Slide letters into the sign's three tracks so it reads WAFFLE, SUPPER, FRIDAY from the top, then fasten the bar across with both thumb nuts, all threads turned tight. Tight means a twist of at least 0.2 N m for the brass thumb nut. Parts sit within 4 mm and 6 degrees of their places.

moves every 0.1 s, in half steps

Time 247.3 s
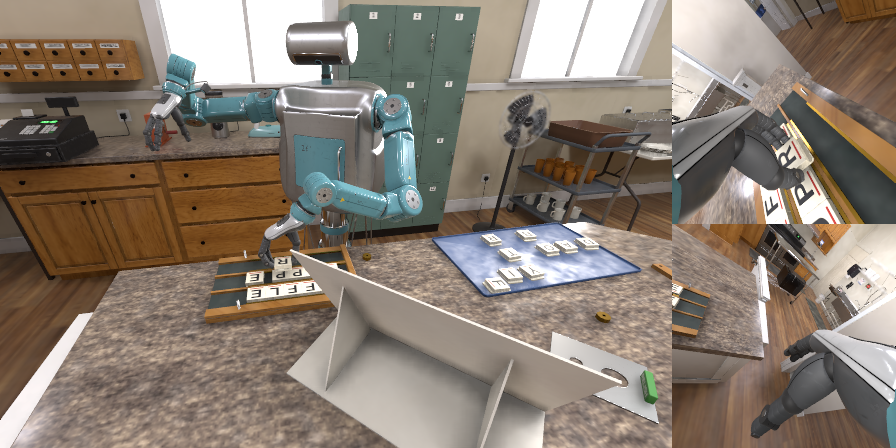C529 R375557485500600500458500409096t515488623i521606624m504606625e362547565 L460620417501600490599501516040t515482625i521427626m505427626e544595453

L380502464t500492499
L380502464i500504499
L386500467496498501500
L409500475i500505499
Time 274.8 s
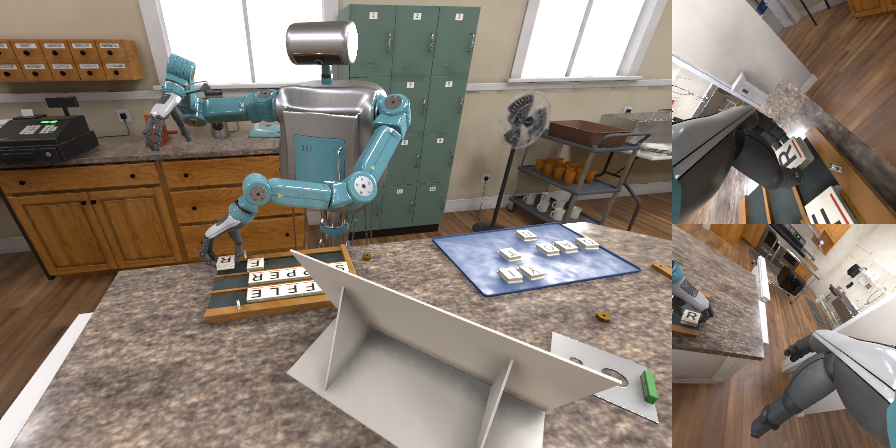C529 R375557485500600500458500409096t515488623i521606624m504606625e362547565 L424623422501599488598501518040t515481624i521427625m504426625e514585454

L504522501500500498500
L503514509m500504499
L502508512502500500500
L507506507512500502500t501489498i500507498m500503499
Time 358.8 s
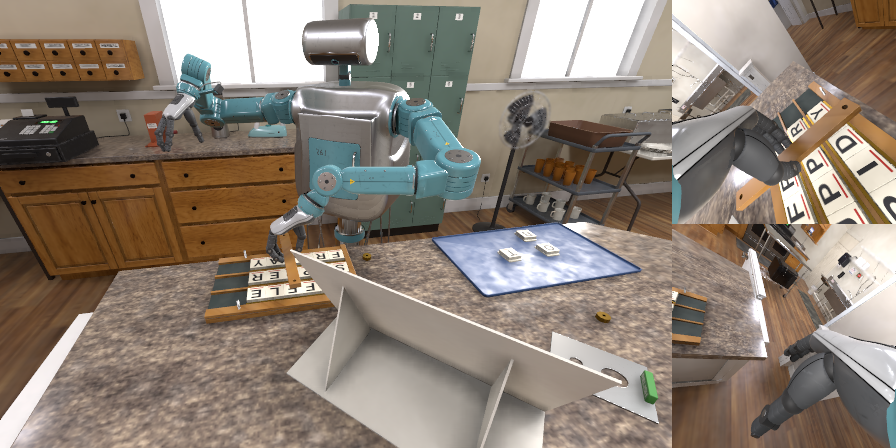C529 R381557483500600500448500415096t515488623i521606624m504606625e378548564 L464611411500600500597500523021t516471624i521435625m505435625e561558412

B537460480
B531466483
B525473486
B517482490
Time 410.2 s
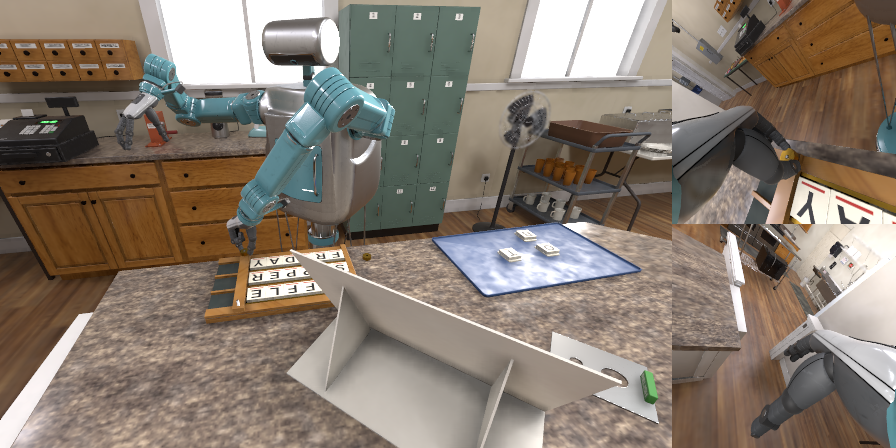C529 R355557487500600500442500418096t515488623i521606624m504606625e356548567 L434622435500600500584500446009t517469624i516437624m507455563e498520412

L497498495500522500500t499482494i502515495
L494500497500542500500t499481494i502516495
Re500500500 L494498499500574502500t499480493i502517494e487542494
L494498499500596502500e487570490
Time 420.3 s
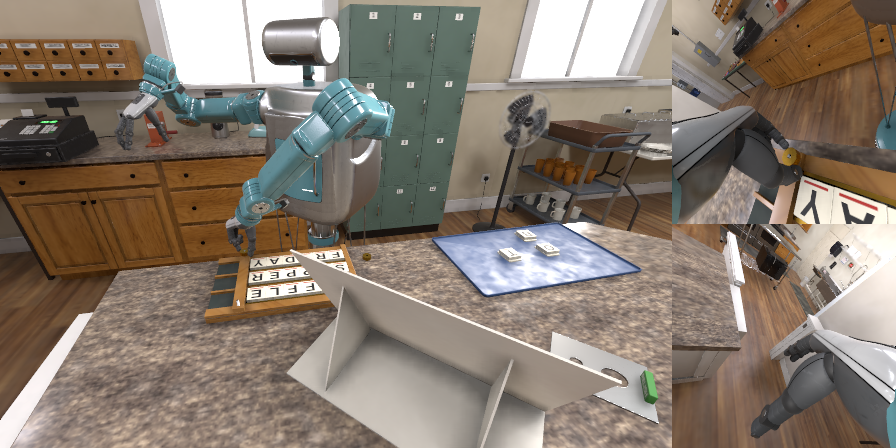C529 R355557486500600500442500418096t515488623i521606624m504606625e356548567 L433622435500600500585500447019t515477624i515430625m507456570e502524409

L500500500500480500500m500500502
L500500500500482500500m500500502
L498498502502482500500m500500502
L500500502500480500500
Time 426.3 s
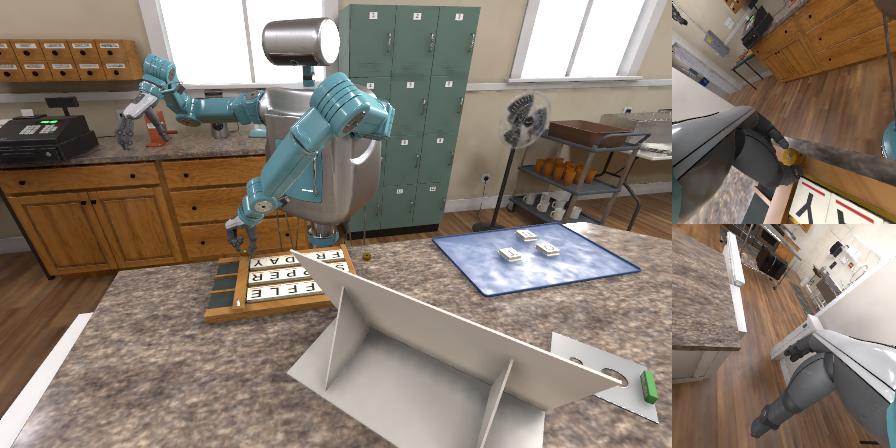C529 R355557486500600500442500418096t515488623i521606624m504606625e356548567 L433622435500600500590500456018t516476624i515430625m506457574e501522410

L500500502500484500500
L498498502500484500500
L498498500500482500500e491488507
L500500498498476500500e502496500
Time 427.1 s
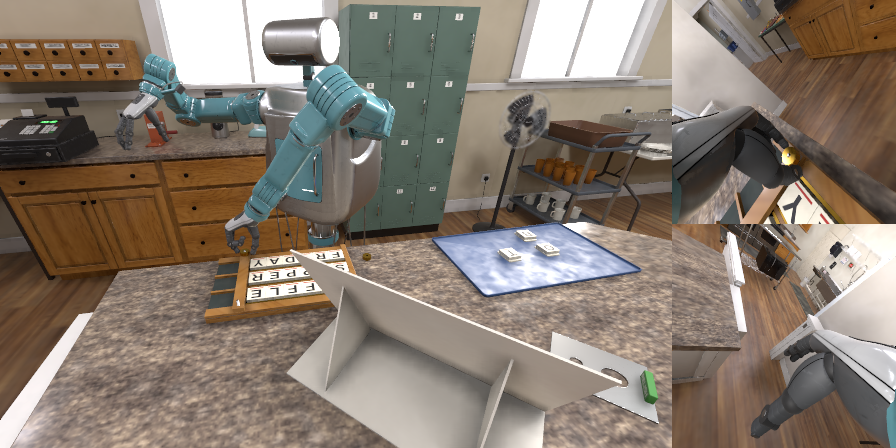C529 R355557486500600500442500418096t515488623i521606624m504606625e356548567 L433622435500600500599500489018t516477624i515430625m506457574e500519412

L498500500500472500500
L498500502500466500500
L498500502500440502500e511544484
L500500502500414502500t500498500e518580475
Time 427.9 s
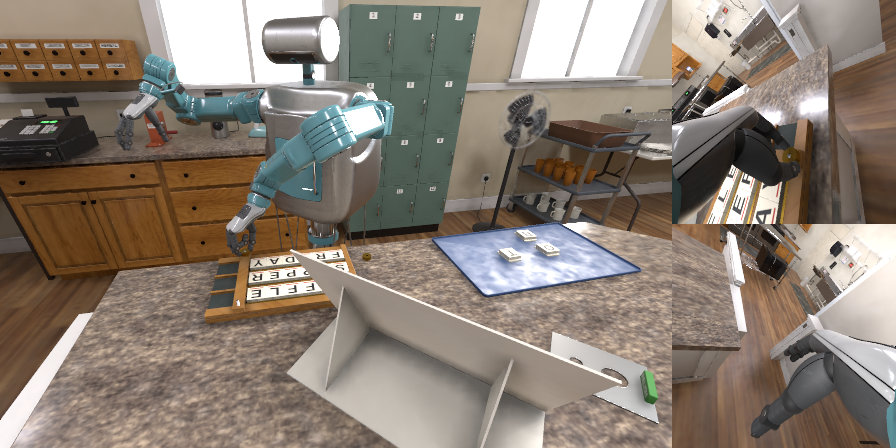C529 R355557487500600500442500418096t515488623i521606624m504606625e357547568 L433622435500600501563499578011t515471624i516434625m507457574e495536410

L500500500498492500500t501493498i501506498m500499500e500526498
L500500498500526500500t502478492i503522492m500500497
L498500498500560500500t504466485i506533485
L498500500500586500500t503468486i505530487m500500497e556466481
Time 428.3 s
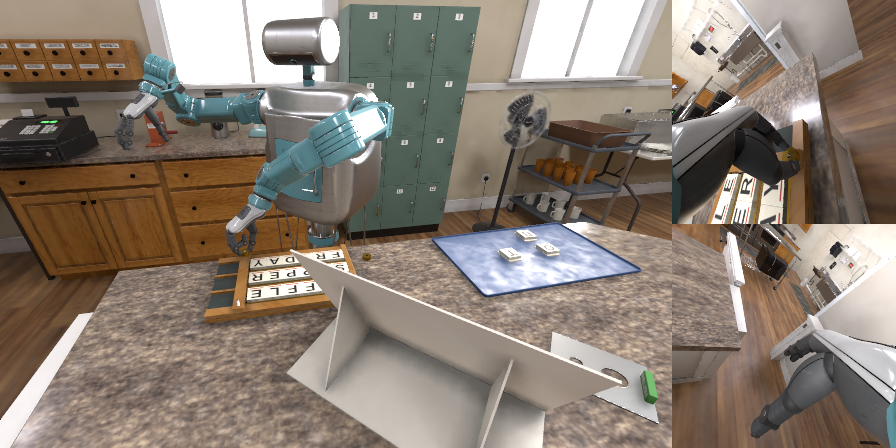C529 R355557486500600500442500418096t515488623i521606624m504606625e356548567 L433622435501600500581499558007t516469624i515437624m507457571e500538408

L498500500500600502500i505528488m500500497e542448491
L500500500500602502500t503471488i505526489m500500497
L500500500500602500500t502474490i503524491m500500497e496434513
L498500500502596500500t502477491i504522492m500500497
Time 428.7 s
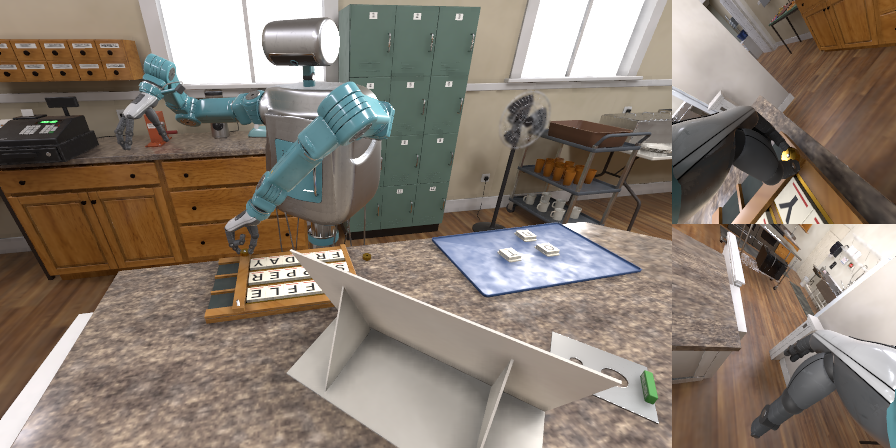C529 R355557486500600500442500418096t515488623i521606624m504606625e356548567 L433622435500600499599500488008t516469624i515436624m507457567e505526408

L498498500502570500500t501479493i503519494m500500497
L498498500500542500500t501482494i503516494m500500497
L498498502500530500500t501484495i503514495e480492511
L498500500500528500500t500486496i502512496m500499498
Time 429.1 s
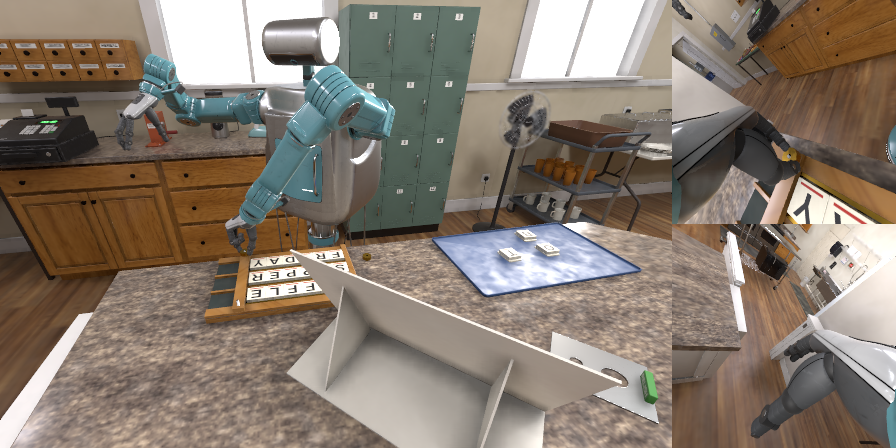C529 R355557486500600500442500418096t515488623i521606624m504606625e356548567 L433622435499600500591501457009t516470624i516437624m507456564e499519412

L500500500500528498500t500486496i502511497
L500500500500526498500t500483495i502513496m500499499
L500500500500526500500t500482494i502515495
L500500500500534500500i502516495
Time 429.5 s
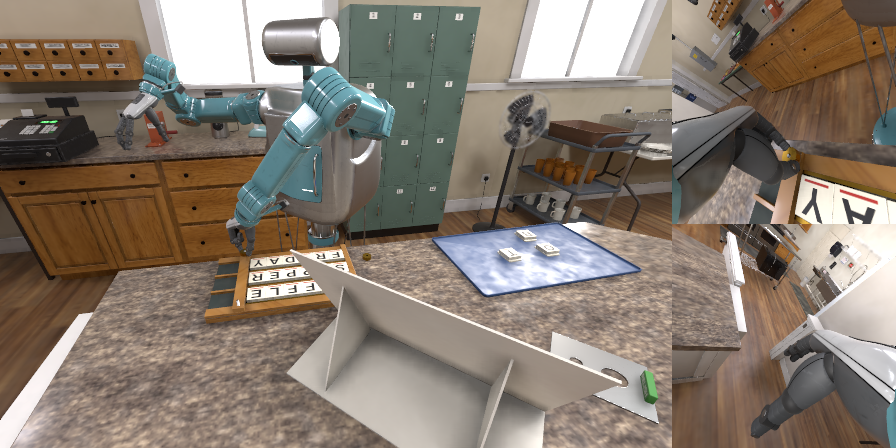C529 R355557486500600500442500418096t515488623i521606624m504606625e356548567 L433622435500600500580500440009t515469624i515436625m507455563e497520412

L497498504500562500500t501482494e491532494
Re500504498 L497498504500588500500e492560489
L498500502500598500500t501482494i502513495e485576491
Re501494504 L500500502500594500500t500488497i501509497e476582498
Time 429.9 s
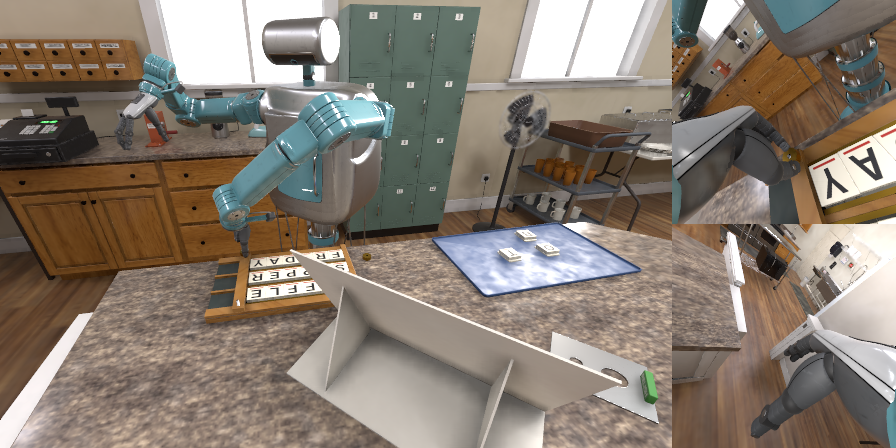C529 R355557486500600500442500418096t515488623i521606624m504606625e356548567 L433622435499600500537500407009t516470624i515437625m507455563e495531411

L500500500500578498500t500497499i501502499e472570508
L500500500500554498500t499501500i500499500e476548510
L500500500500516500500t499502500i500499500e498526500
L500500502498476500500t499502500i500499500
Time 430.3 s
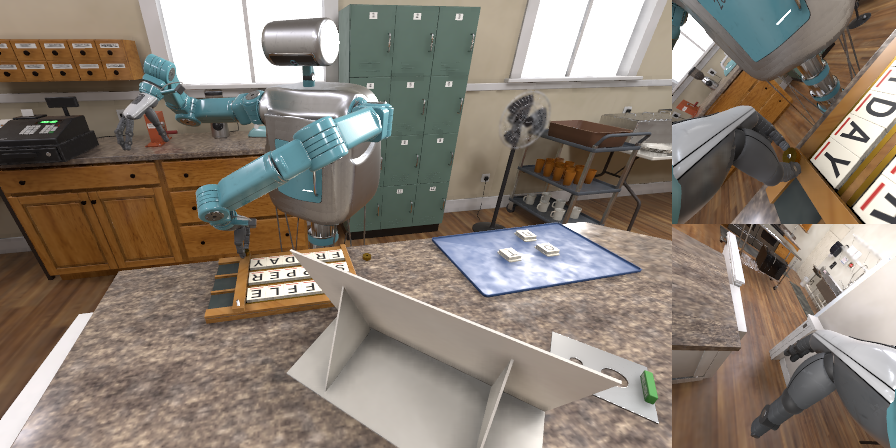C529 R355557487500600500442500418096t515488623i521606624m504606625e356548567 L433622435500600500499500400012t516472624i515435625m507455563e491541412

L500500500498436500500t500502500i500498500
L500498500500408500500t500503500i500497500
L500498500502396500500i500498500
L500498500502404502500t500502500m500500502
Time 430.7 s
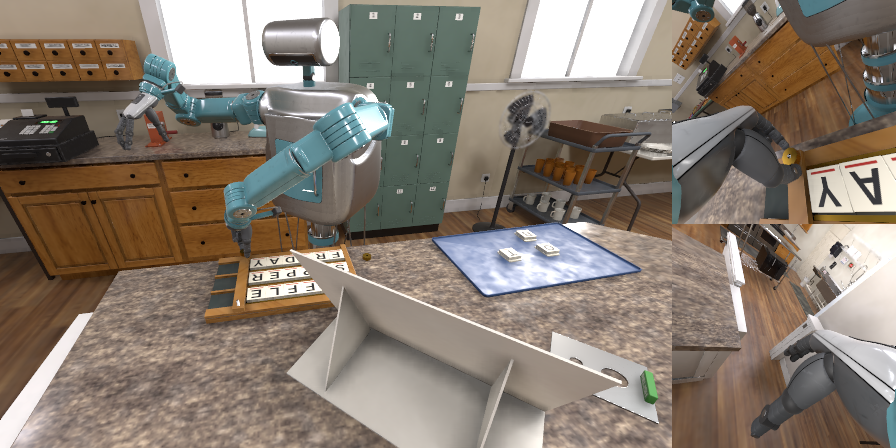C529 R355557486500600500442500418096t515488623i521606624m504606625e356548567 L433622435501600500563499422017t515475624i515432625m507455563e502535407

L500498500502436502500t500502500i500499500m500501506
L500500500500466500500
L500502500500480500500i500498500m499500506
L500500500500482500500m499500506
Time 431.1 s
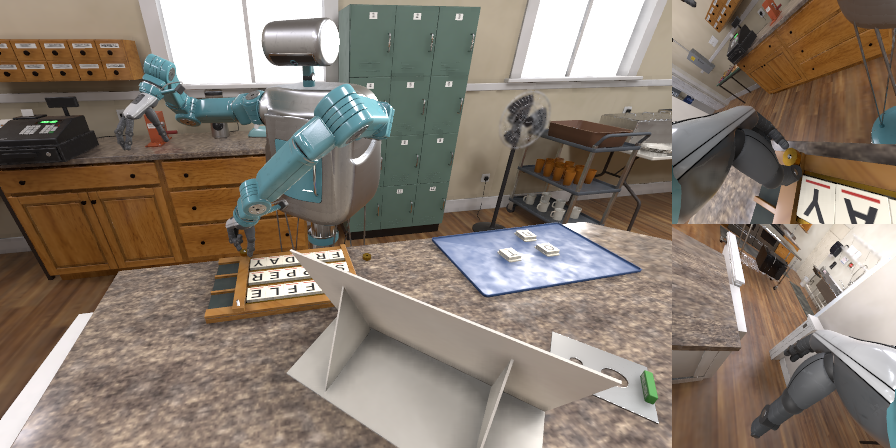C529 R355557486500600500442500418096t515488623i521606624m504606625e356548567 L433622435500600500581500442018t515477624i515430625m506456570e503527408

L502500500500482500500i500499501m500500502
L500498500500482500500m500500502
L500500500500482500500m500500502
L500500500500480500500
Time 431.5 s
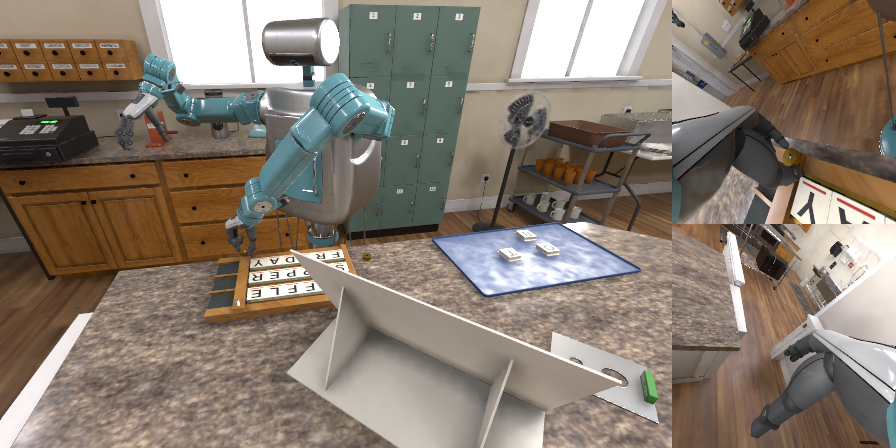C529 R355557486500600500442500418096t515488623i521606624m504606625e356548567 L433622435500600500589500454019t515477624i515429626m506457573e501522410

L500500502500480500500
L498498502500482502500
L498500500500480502500e491490507
L500500498500476500500e500494502
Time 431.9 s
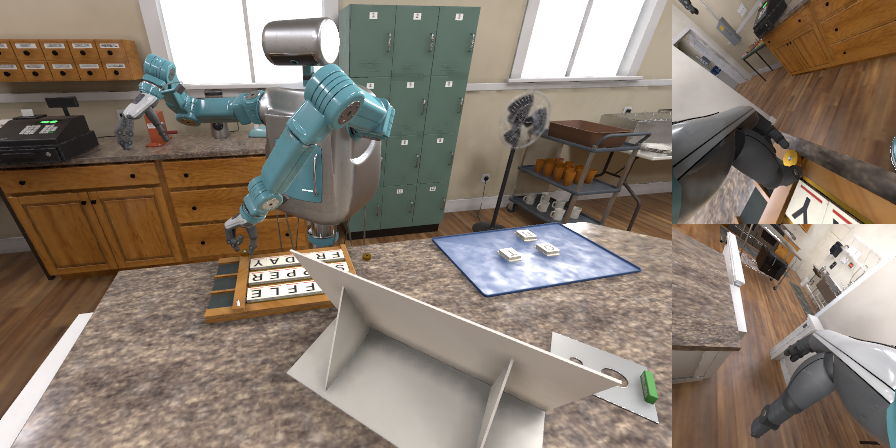C529 R355557486500600500442500418096t515488623i521606624m504606625e356547567 L432622435499600501594501467019t515477624i515429626m506457574e499518412

L505504497498470498500
L504502499498470498500e507500497
L500500500500472500500
L500500500500472500500
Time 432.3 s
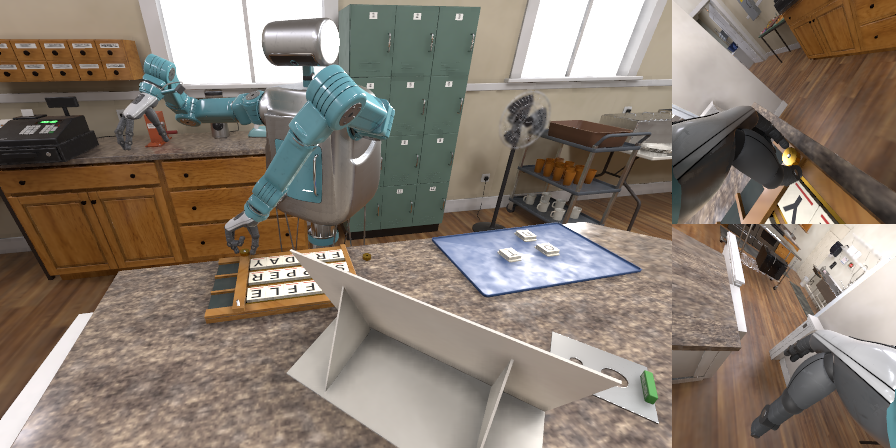C529 R355557486500600500442500418096t515488623i521606624m504606625e356548567 L433622435500600500599500489019t515477624i515429626m506457574e499519412

L500500500500470500500
L500500502500464500500e503512494
L498500502500438500500e515546480
L498500500500410500500t500498501i500502500e514582476
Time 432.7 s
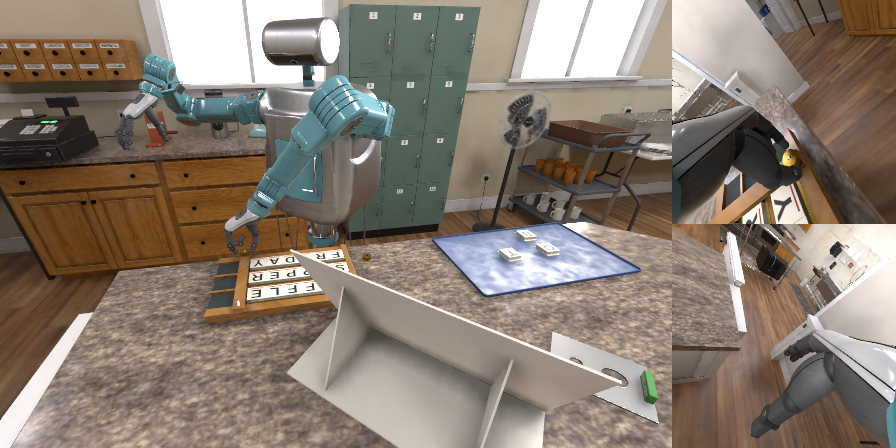C529 R355557487500600500442500418096t515488623i521606624m504606625e356547567 L433622435500600500596500527019t515477624i515429626m506457574e501523410

Re500502500 L502502498500398500500t500496500i500506499
L502500498498402500500t500498500i500504500
L500500502498426500500t500495500i500505500
L498498502498458502500t501487497i501511497m500500499e476528508
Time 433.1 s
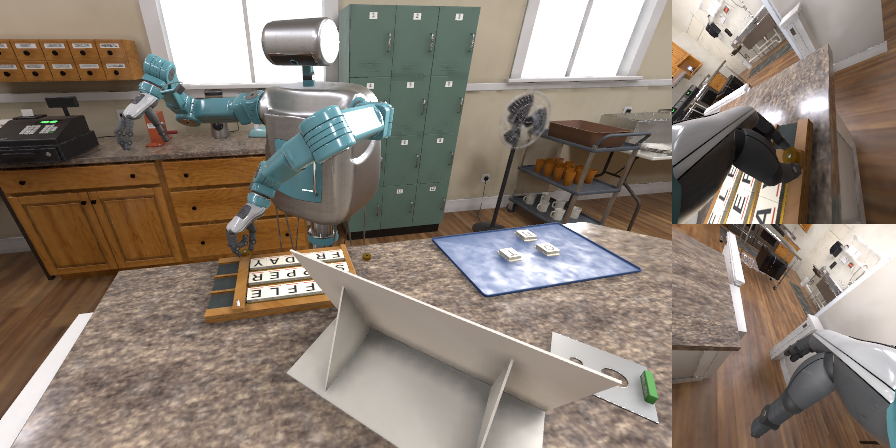C529 R355557487500600500442500418096t515488623i521606624m504606625e356548567 L433622435501600500565499576013t515473624i515434626m506457574e495536410

L500500500500494502500t503474492i504524491m500500497e505522497
L500500500500528500500t503475491i504525490e526504488
L498500500500564500500t502484495i502517494m500500497
L498500500500590500500t501484494m500500497e558470481
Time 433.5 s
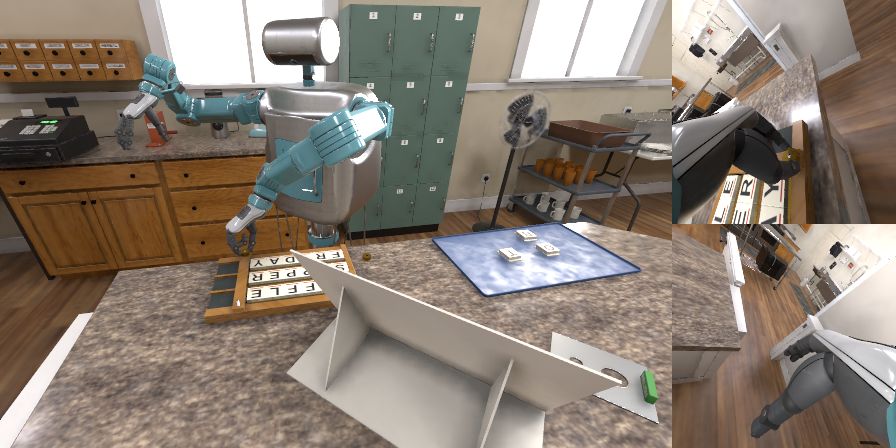C529 R355557486500600500442500418096t515488623i521606624m504606625e356548567 L433622435500600500577500563008t516469624i516436625m506456571e500537408

L500500500500600500500i502516494m500500497e542446491
L500500500500600500500t501485495i502515495m500500497
L500500500502600500500i502514495m500500497e493430515
L500500500502592500500i503515495m500500497
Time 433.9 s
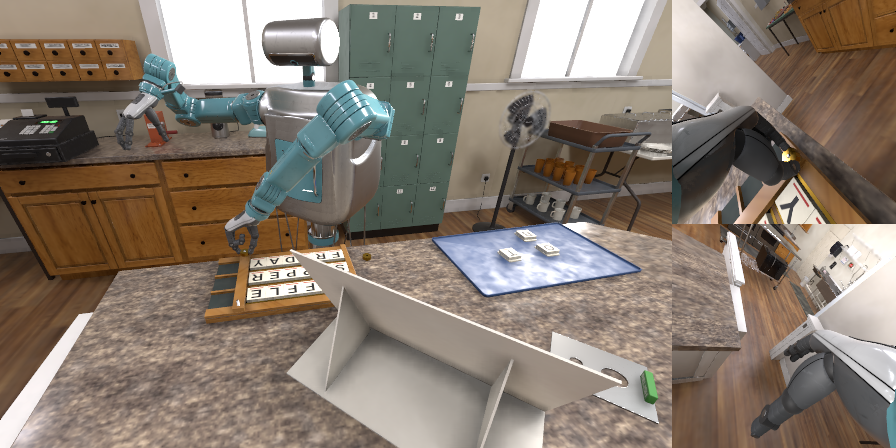C529 R355557486500600500442500418096t515488623i521606624m504606625e356548567 L433622435500600500600500494009t516470624i515436625m506456567e504525408

L500498500502566500500m500500497
L498498500502540500500t501484495i503517494m500500497
L498498502500528500500t500483495m500499498e484490510
L500498502500524500500t500481494i502519494
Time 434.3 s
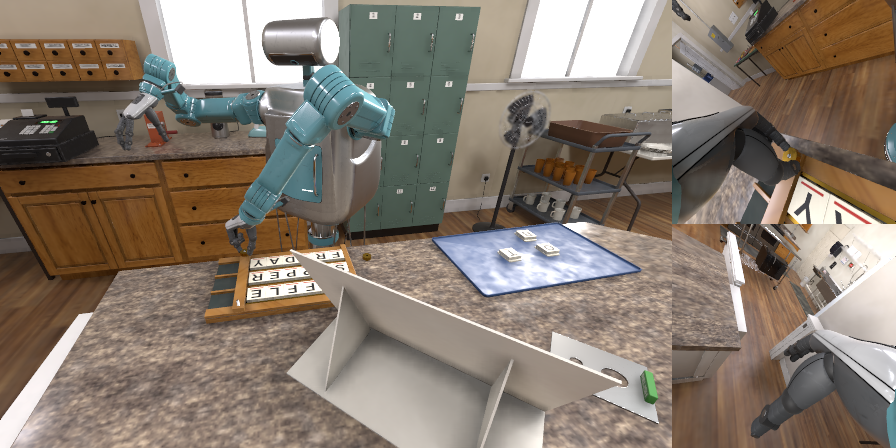C529 R355557486500600500442500418096t515488623i521606624m504606625e356548567 L433622435500600500590500456009t516470624i516436625m506456563e498519412

L500500500500524498500m500499499
L500500500500526500500t501481494
L500500500500526500500t501483495i503518494
L498500500500536500500t501485496i503515495e494512499
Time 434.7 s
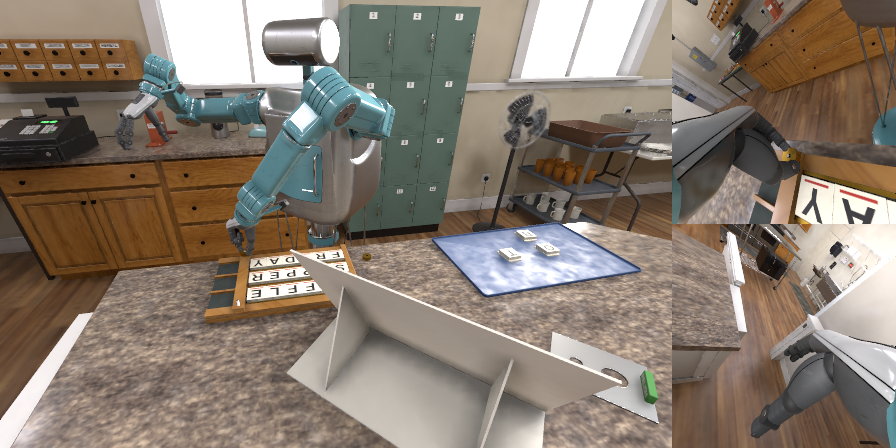C529 R355557486500600500442500418096t515488623i521606624m504606625e356548567 L433622435500600500579500439009t516470624i515436625m506455562e497520413

L498498502500566500500t500487497i502514496e493538491
L497498504500590500500t500488496i502512496e491560490
L500500502500598500500i502510497e483576493
L500500500500592500500t500492498i501506498e476580500
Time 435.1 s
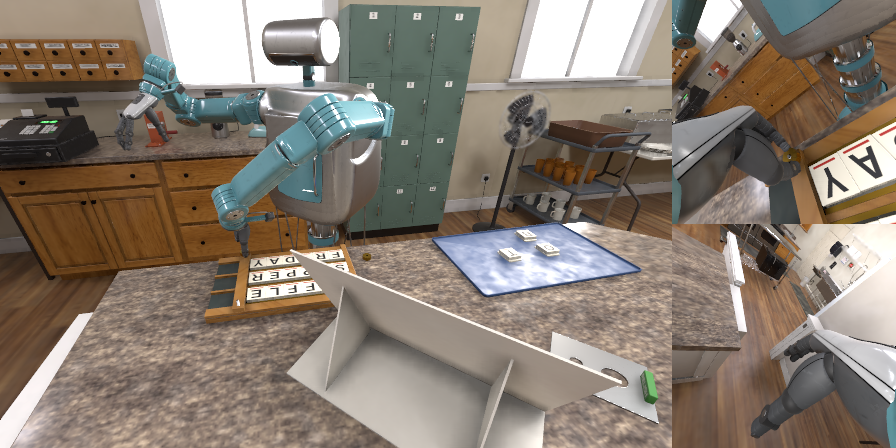C529 R355557486500600500442500418096t515488623i521606624m504606625e356548567 L433622435500600500527500404010t516470624i516437625m506455562e495531411

L500500500500576500500t500499500i500501500e472566508
L500500500500550500500t500501500i499500500e478546509
L500500500500512500500t500502500i500499500e498522500
L500500502500472500500t499502500i500499500
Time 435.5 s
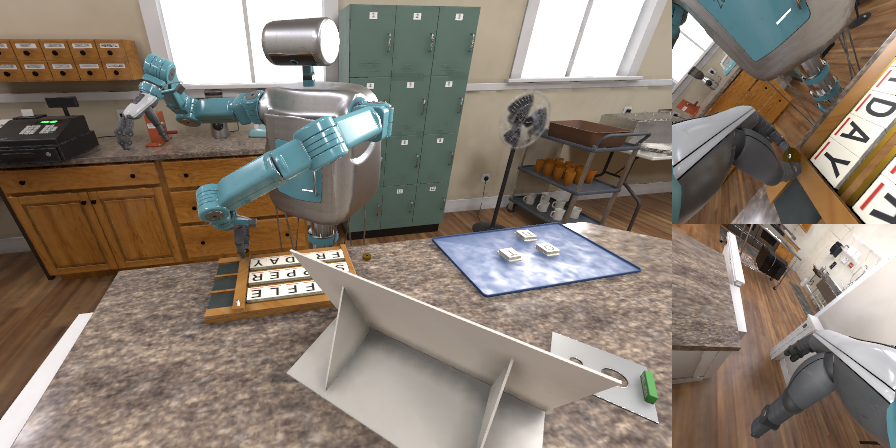C529 R355557486500600500442500418096t515488623i521606624m504606625e356548567 L433622435500600500503500400013t516472624i515434625m506455562e491541412

L500500500500432500500t500503500i501498500
L500500500500406500500t500504500i500496500m500501503
L500498500500396500500t500503500m500501506
L500498500502408500500
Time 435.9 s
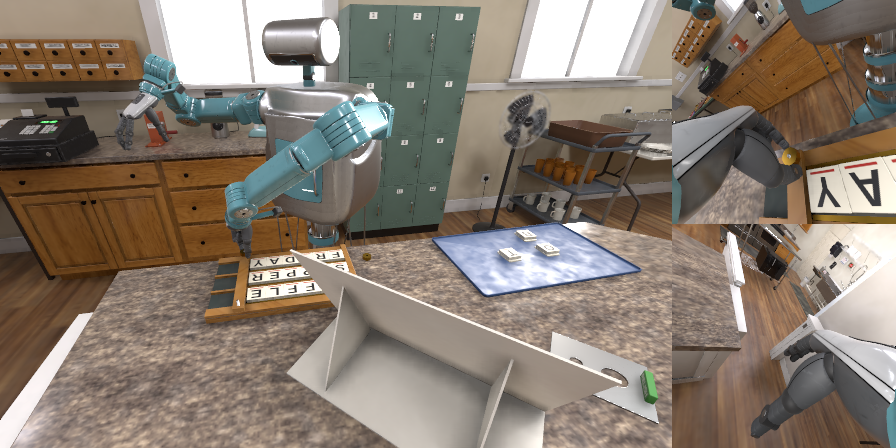C529 R355557486500600500442500418096t515488623i521606624m504606625e356548567 L433622435501600499557499418018t516476624i515431625m506456565e502534407

L500498500502440502500i500499500m500500506
L500500500500468502500m500500506
L500500500500478500500m500500505
L500500500500480500500m500500502
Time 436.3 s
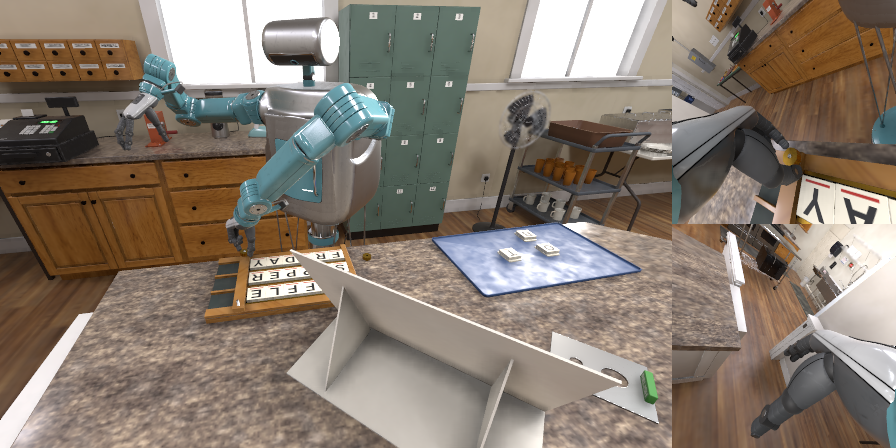C529 R355557486500600500442500418096t515488623i521606624m504606625e356548567 L433622435500600500582500443018t516476624i515430625m506457573e503526408

L500500502500482500500m500500501
L500500500500482500500m500500501
L500500500500482500500
L500500500500482500500
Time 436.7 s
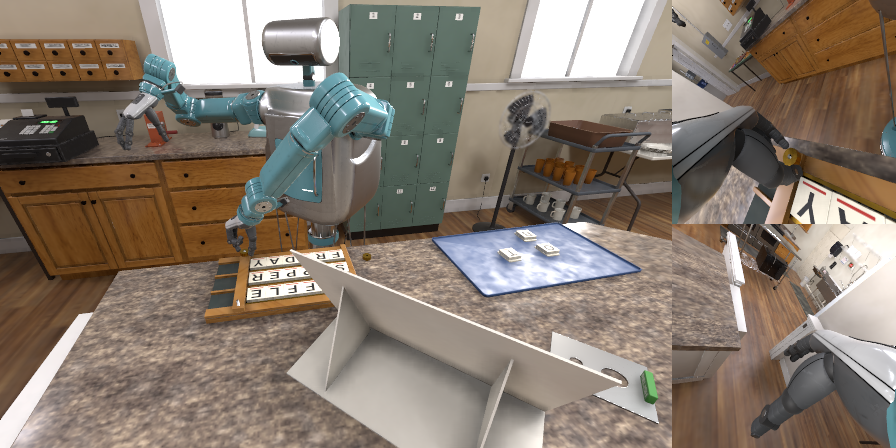C529 R355557486500600500442500418096t515488623i521606624m504606625e356548567 L433622435500600500589500454018t516476624i515430625m507457574e501522410

L500500502500482500500
L498498502500480500500
L500498500500478500500e493486507
L500500498500474500500
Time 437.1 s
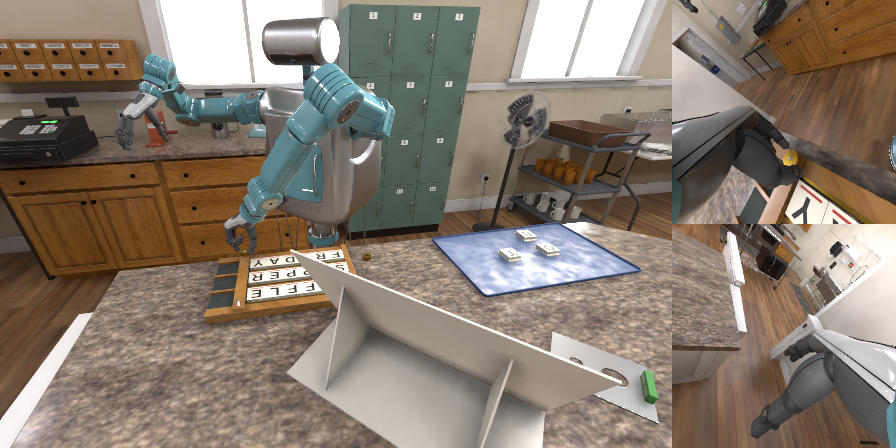C529 R355557486500600500442500418096t515488623i521606624m504606625e356548567 L432622435499600501595501467018t516476624i515430625m507457574e498518412

L505504497498470500500e507500497
L504502499498470498500
L500500500500472500500e505504497
L500500500500472500500
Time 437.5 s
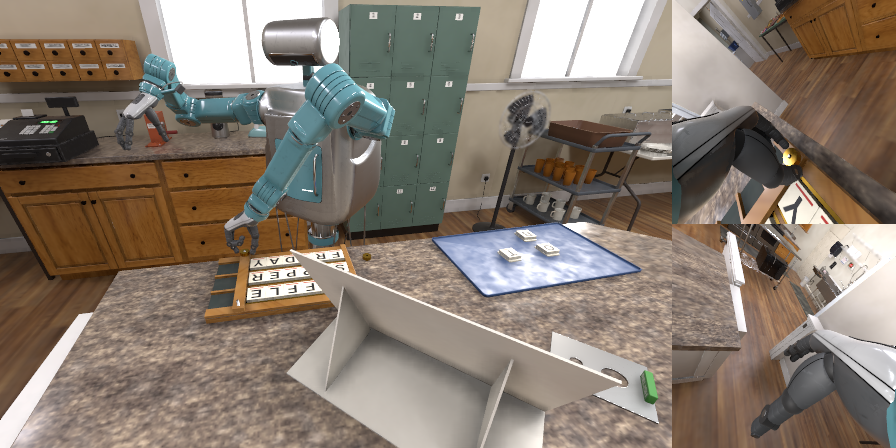C529 R355557487500600500442500418096t515488623i521606624m504606625e356548567 L433622435500600500599500490018t516476624i515430625m507457574e499518412

L500500500500472500500
L498500502500462500500e506522491
L498500502500434502500e518556477
L500500500500408500500i500501500e514584476
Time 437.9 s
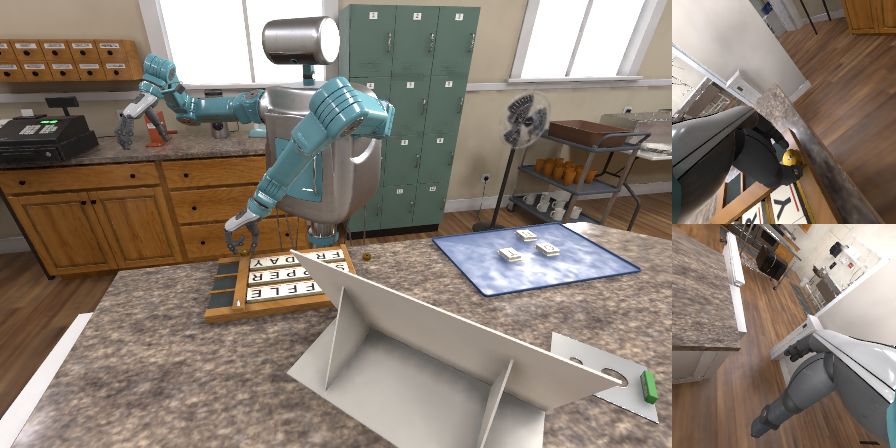C529 R355557487500600500442500418096t515488623i521606624m504606625e357547567 L433622435499600500598501520018t516476624i515430625m507457574e501524410

L504502499500398498500t500494499i501506499m500500499
L502500498500404500500t500497500i500503500m499500500e453546513
L498500502498428502500t499496500i499504500m500500501
L498500502498456500500i499498500m500500501e472526510
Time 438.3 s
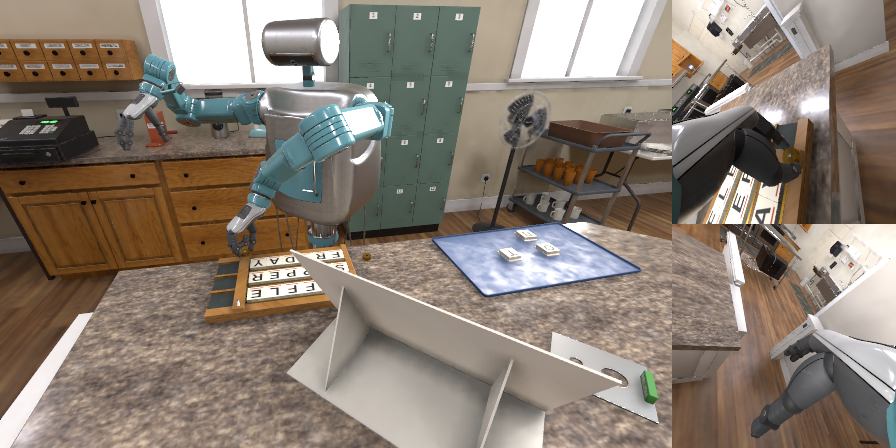C529 R355557487500600500442500418096t515488623i521606624m504606625e356548567 L433622435500600500562500579012t515472624i515434625m506457574e495536410

L498498500498480500500t500497500
L500500500t501491498i502511497m500500499
Lt502479493i504524492m500500497
Lt504468486i506533486
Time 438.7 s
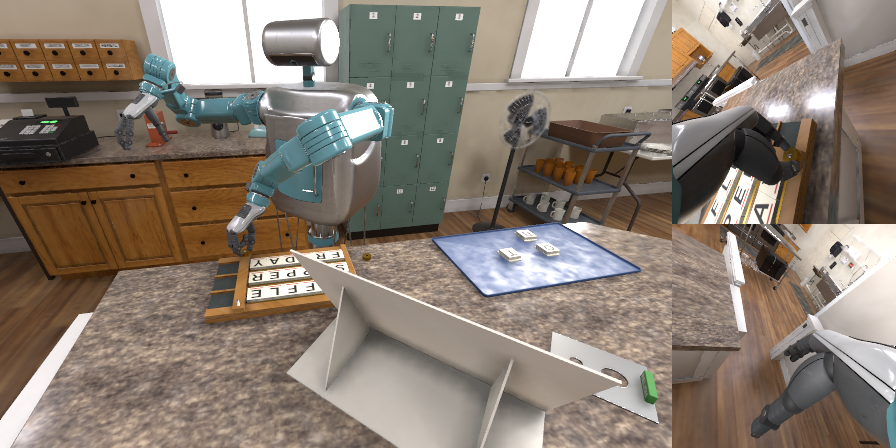C529 R355557486500600500442500418096t515488623i521606624m504606625e356548567 L433622435500600500557500582008t515470624i516436624m506457572e493538411

Lt504469487i505530487m500500497
Lt504471488i505528488m500500497
L500500500500512500500t503474490i505526490m500500497
L500500500500526500500t503478492i504522492m500500497
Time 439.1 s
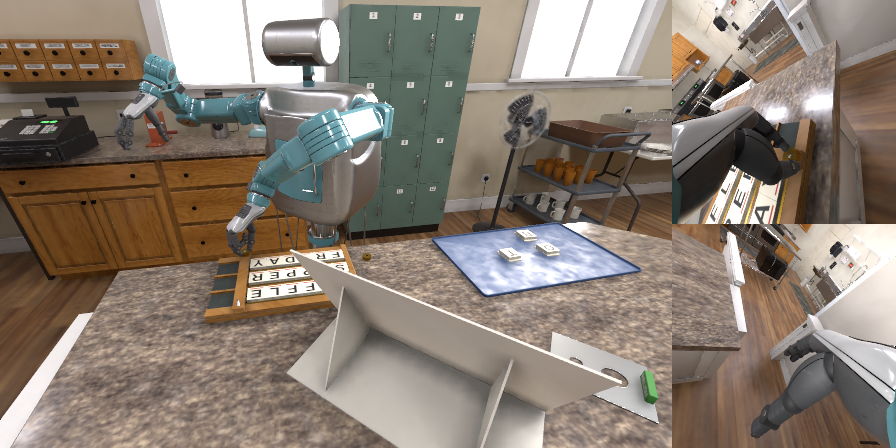C529 R355557486500600500442500418096t515488623i521606624m504606625e356548567 L433622435500600500562500578008t515469624i515437625m507457569e494538411

L500500500502552500500t502481493i503519493m500500497
L498500500502578500500t501485495i503516495m500500497e554470480
L500500500502594500500t501488496i502513496m500500497e564476480
L500500502500598500500t501489497i502512497m500500497
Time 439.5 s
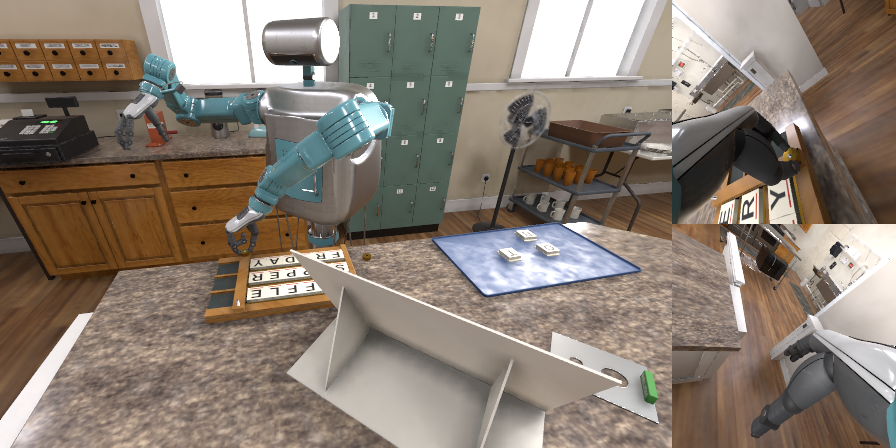C529 R355557486500600500442500418096t515488623i521606624m504606625e356548567 L433622435500600500595500531009t516470624i515436625m507456565e504533407

L500502502500598500500t501488497m500499498e516448503
L500500502502596500500
L500500500502574500500m500499499
L500500500502542500500t500490497i502511497
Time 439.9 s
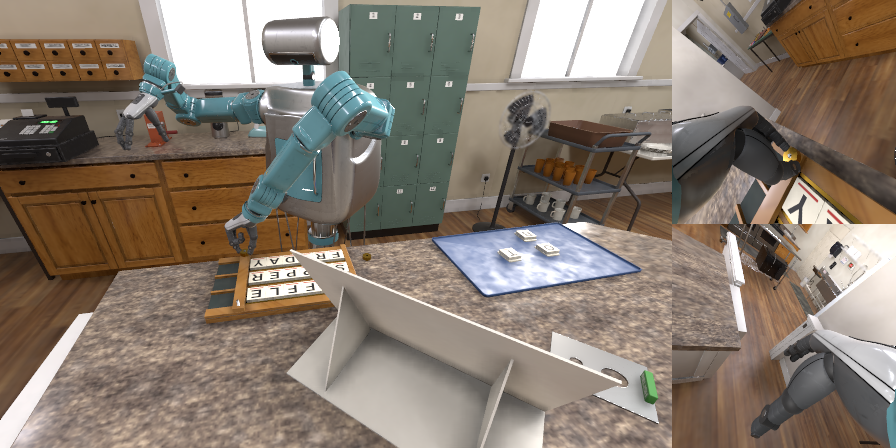C529 R355557487500600500442500418096t515488623i521606624m504606625e357547567 L433622435500600500596500471010t516470624i515436625m507455563e502521410

L500500500502522500500i502510497
L500500502500518500500t500491497
L498500502500518500500t500490497e489494506
L500500502500518500500t500488497i502512497
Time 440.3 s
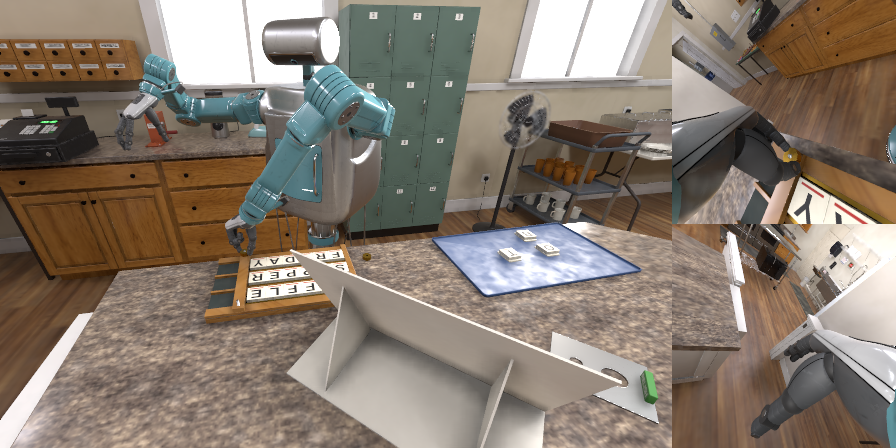C529 R355557486500600500442500418096t515488623i521606624m504606625e357548567 L433622435499600500591501458010t516471624i516437625m507455563e498519412

L502500500500520498500t500485496i502513496
L502500502500520498500t500484495i502515495
L500500502500518500500t501486496i502515495e496508499
L500500500500518500500t501487496i502514495
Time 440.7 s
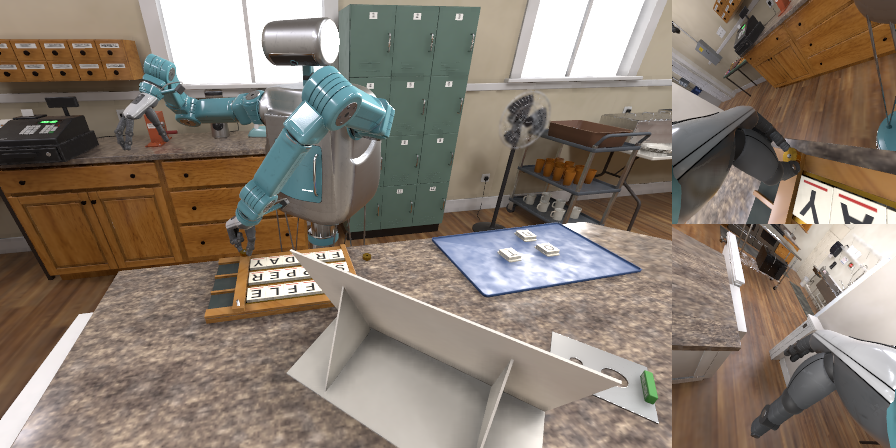C529 R355557487500600500442500418096t515488623i521606624m504606625e356548567 L433622435500600500585500447009t515470624i516437625m507455563e497519412

L500500500500522500500t500491498i501509498
L500500502500538500500t500498500i500502500
L500500502500540500500t500501500i500499500e494518497
L500500500500514500500t500501500i501499500
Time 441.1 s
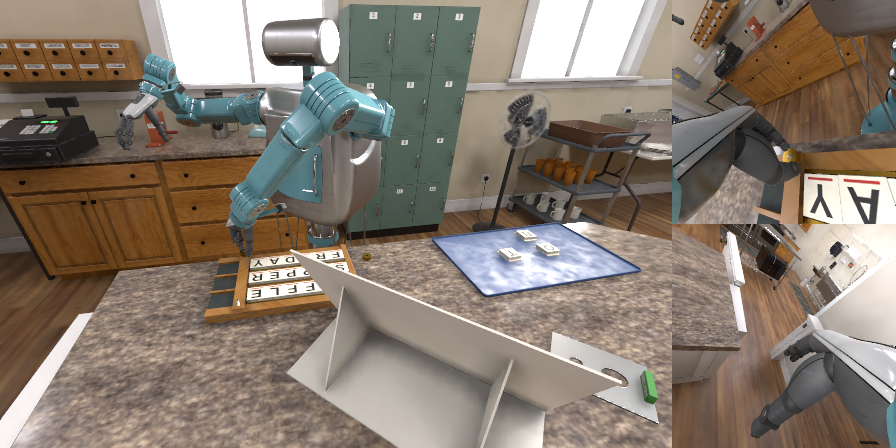C529 R355557486500600500442500418096t515488623i521606624m504606625e356548567 L433622435500600500569500428012t516472624i515435625m507455563e496522412

L500500498500476500500t500501500i501498500
L498500500500436500500t500502500i500498500
L498500500500408500500t500503500i500497500
L502500500500396500500t500503499
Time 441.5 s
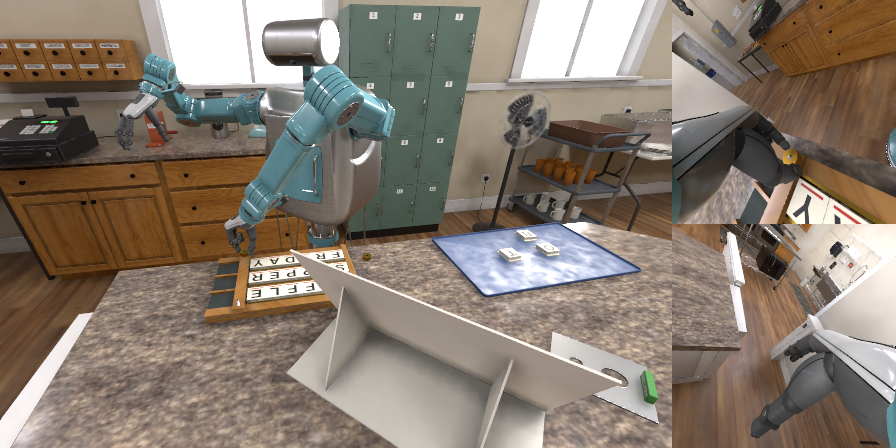C529 R355557486500600500442500418096t515488623i521606624m504606625e356548567 L433622435500600500596500471016t515475624i516432625m507455563e498519412

L500500500500394500500e505508495
L500500500500396500500t500501500i500499500m500501503e511548482
L502500500498396500500i499501500m499501512e515584472
Re500500500 L504502499498396498500t500495500i500506499m500501510e492594485
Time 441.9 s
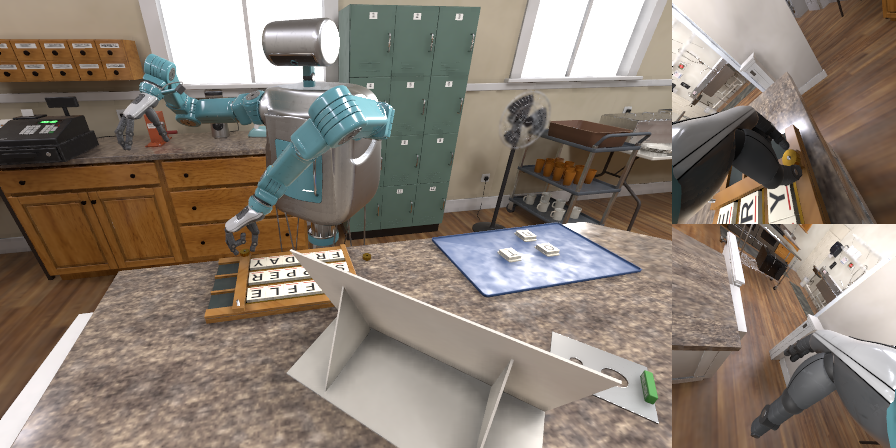C529 R355557486500600500442500418096t515488623i521606624m504606625e356548567 L433622435500600500588500547017t515476624i515432625m506457570e500527409

L502502498500404498500t500498501i500503500m500500507
L500500500498430500500t500496500i500504500
L500500502498462502500t500496500
L500500500500498502500t501492498i501508498m500500499
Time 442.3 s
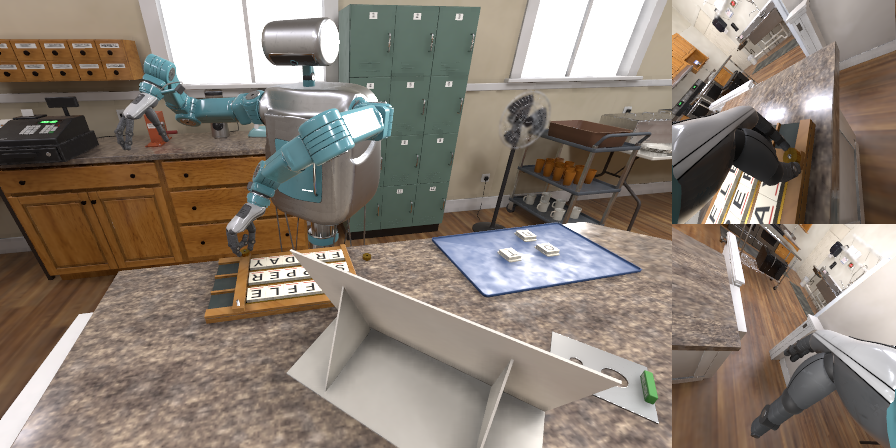C529 R355557487500600500442500418096t515488623i521606624m504606625e356548567 L433622435500600500561500579011t515472624i515435626m506457574e494538410

L500502500500522500500t501484495i502517494m500500497
L500500500500522500500t502481493i503520492
L500500500500520500500t501482494i503519493m500500497e509484497
L500500500500534500500t501480494i504521493m500500497
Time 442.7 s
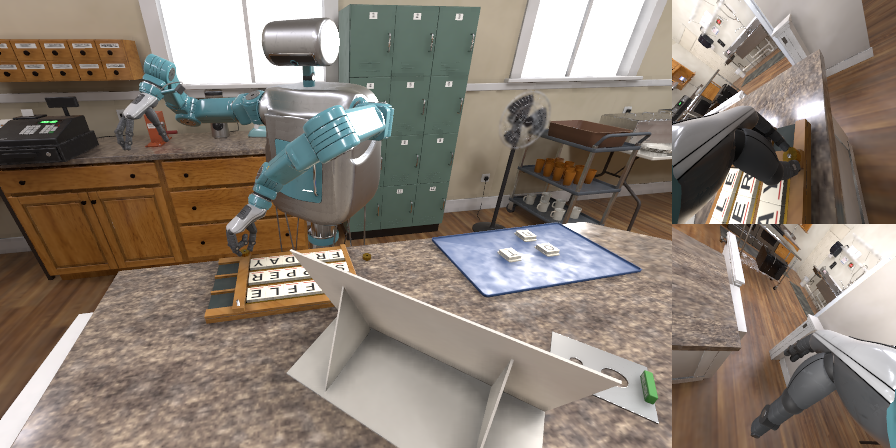C529 R355557486500600500442500418096t515488623i521606624m504606625e356548567 L433622435500600500572500570008t516470623i515437625m507457571e497536409

L500498502500542500500t501480493i504521492m500500497
L500498502500528500500t501480494i503520493m500500497
Lt501483494i502518493m500500497
Lt500484495i502517494m500500497
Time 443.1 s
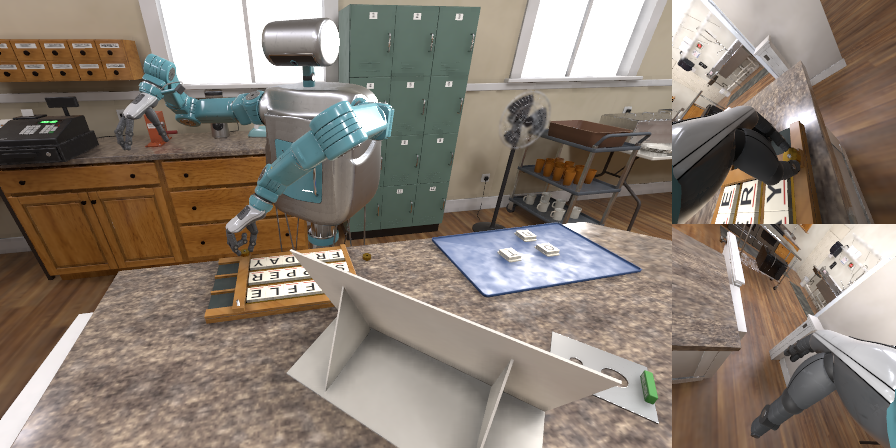C529 R355557486500600500442500418096t515488623i521606624m504606625e356548567 L433622435500600500584500554008t516470624i515437625m507456567e501534408

L500500500t500486496i502516495m500500497
L500500500500506500500t501481494i503521493m500499498
L500500500500530500500t503470487i506530486m500499498
L500500500500552500500t503469486i506531485e538498488
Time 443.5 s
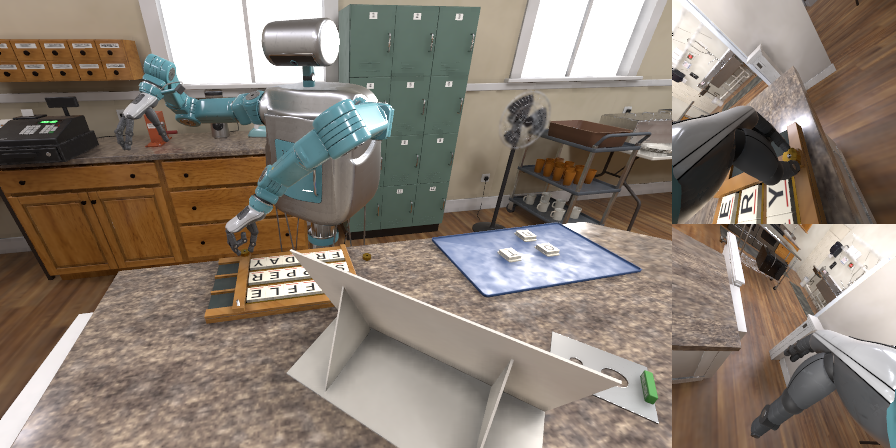C529 R355557486500600500442500418096t515488623i521606624m504606625e356548567 L433622435500600500591500541008t515469624i515437625m507456564e502533407

L500500500502560500500t503467486i506532485e540498488
L500500498502552500500t503468486e536498490
L500498500500530500500
L500500500
